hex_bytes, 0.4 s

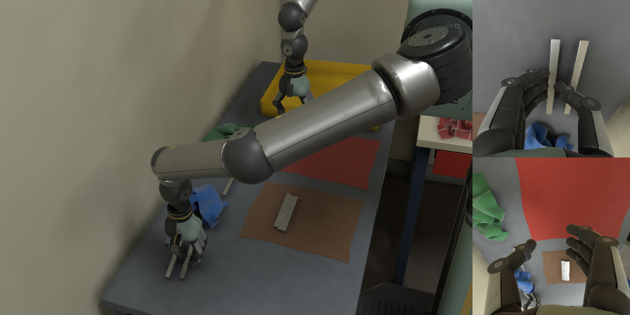R 117 840 1280, 0 100 -1, 94 0 -35, 49, tips 0 -34 145, 23 32 146, 0 33 146, -23 33 146. L -197 979 868, -1 100 0, -98 -1 19, 7, tips 0 13 145, 23 -11 147, 0 -11 146, -23 -11 147. Base. Camera 998, -4 61 79, 100 7 0

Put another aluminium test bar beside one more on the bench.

8008008008008008009C1800800800800800800800800800800800800800800800800800800ED28008A784080079982680079982780078D829800800800
